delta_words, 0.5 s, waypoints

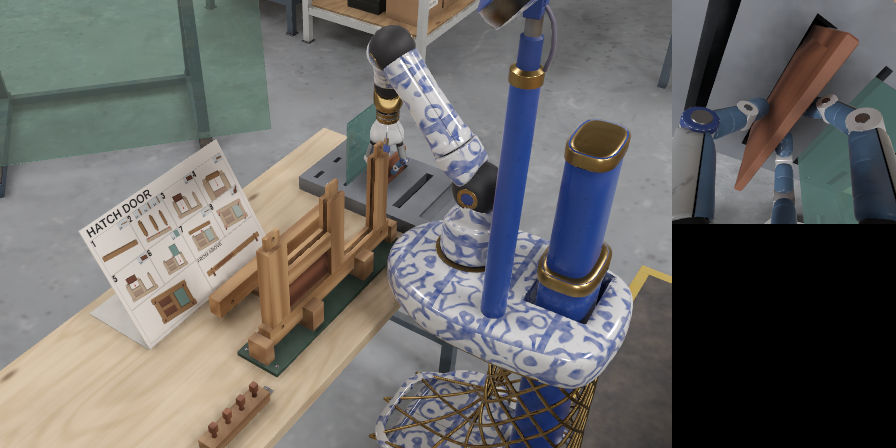R 129 1245 1778, 0 100 1, -82 0 57, 32, tips 0 -24 146, 21 12 146, -21 12 146. Base. Camera 1286, 0 63 78, 100 0 0

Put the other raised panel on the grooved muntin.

R down 2 tipleft 1 close 15t500509498i490494497m510494497 B500500500
